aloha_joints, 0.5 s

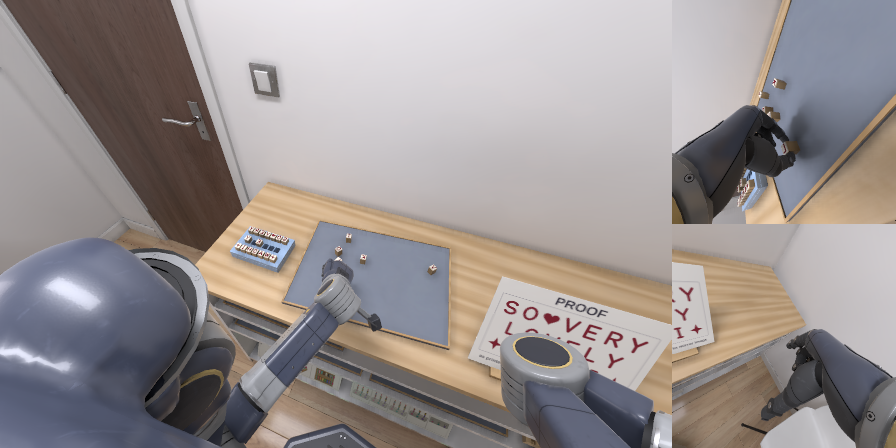R joints -13 59 71 127 -43 -99 -45, 334 -445 256, 0 0 -100, 68 -73 0, 72, tips 15 -12 123, 15 106 124, 6 44 75, -10 40 66, -22 39 60. L joints -10 -8 1 106 -33 -67 10, 416 261 33, -4 45 -89, -100 -8 0, 6, tips 15 -31 124, 16 -62 125, 6 -43 74, -10 -40 66, -21 -39 59. Torso joints 640. Base. Head 32 47. Camera 100 42 700, 58 36 -73, 53 -85 0
[-0.180, -0.144, 0.011, 1.847, -0.574, -1.166, 0.172, 0.07, 0.015, -0.031, 0.124, 0.016, -0.062, 0.125, 0.006, -0.043, 0.074, -0.010, -0.040, 0.066, -0.021, -0.039, 0.059, -0.231, 1.022, 1.237, 2.221, -0.742, -1.723, -0.792, 0.75, 0.015, -0.012, 0.123, 0.015, 0.106, 0.124, 0.006, 0.044, 0.075, -0.010, 0.040, 0.066, -0.022, 0.039, 0.060, 0.640, 0.000, 0.000, 0.000, 0.560, 0.821]

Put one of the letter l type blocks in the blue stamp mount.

[-0.178, -0.133, 0.012, 1.881, -0.562, -1.203, 0.143, 0.00, 0.016, -0.037, 0.122, 0.017, -0.056, 0.124, 0.006, -0.043, 0.071, -0.010, -0.040, 0.063, -0.020, -0.039, 0.056, -0.231, 1.022, 1.237, 2.221, -0.742, -1.723, -0.793, 0.75, 0.015, -0.012, 0.123, 0.016, 0.106, 0.124, 0.006, 0.044, 0.075, -0.010, 0.041, 0.067, -0.021, 0.040, 0.061, 0.640, 0.000, 0.000, 0.000, 0.559, 0.821]
